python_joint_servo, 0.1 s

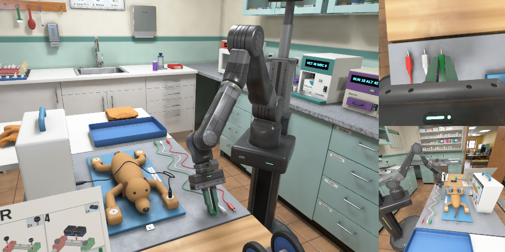R joints 9 52 83 44 39 -95, 612 -34 17, 30 40 -87, 80 -61 -1, 11. Torso joints 495. Base. Camera 1307 224 583, -83 -42 -35, -46 89 2
arm.servo_j([0.156, 0.901, 1.445, 0.771, 0.687, -1.656])
arm.gripper.move(0.011)
torso.move(0.495)
base.move(0.000, 0.000, 0.000)

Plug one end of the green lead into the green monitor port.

arm.servo_j([0.151, 0.859, 1.458, 0.749, 0.684, -1.585])
arm.gripper.move(0.000)
